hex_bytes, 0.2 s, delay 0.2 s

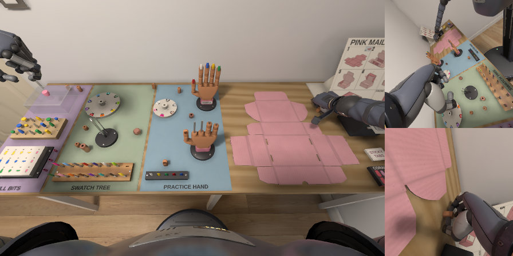R 606 581 497, 55 82 17, -29 0 96, 5, tips 18 32 106, 18 61 108, 7 44 68, -10 40 60, -22 40 54. L -410 266 318, 0 100 0, -100 0 -9, 14, tips 17 -26 106, 17 -68 108, 7 -44 74, -10 -40 66, -21 -39 60. Base. Head 0 56. Camera 590, 0 83 56, 100 0 0

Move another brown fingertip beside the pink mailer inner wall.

7537F9707800800800F81800800800800800800800800800800800800800800800800800800800800800D94800800800800800800800800800800800800800800800800800800800800
